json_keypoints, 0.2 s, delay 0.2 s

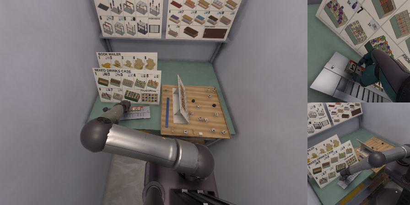R 443 414 40, 1 -1 -100, 99 11 1, 13, tips 15 27 124, 15 65 125, 7 45 62, -10 42 56, -22 42 51. Base. Head 3 57. Camera 11 160 842, 54 2 -84, 5 -100 0
{"arm": {"points": [441.7, 415.0, 159.7, 427.0, 412.5, 39.6, 459.4, 416.2, 39.9], "thumb": [14.8, 27.5, 123.9], "index": [15.2, 65.1, 125.1], "middle": [6.8, 45.0, 62.1], "ring": [-9.9, 41.8, 55.9], "little": [-22.0, 42.3, 50.7]}, "base": [0.0, 0.0, 0.000], "head": [0.048, 1.001]}

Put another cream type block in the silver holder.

{"arm": {"points": [441.6, 415.1, 169.4, 425.4, 412.4, 49.2, 460.6, 416.5, 49.6], "thumb": [14.8, 24.6, 123.9], "index": [15.3, 68.6, 125.0], "middle": [6.8, 43.4, 69.3], "ring": [-9.8, 41.3, 60.1], "little": [-22.1, 40.6, 53.8]}, "base": [-0.2, 0.2, 0.000]}
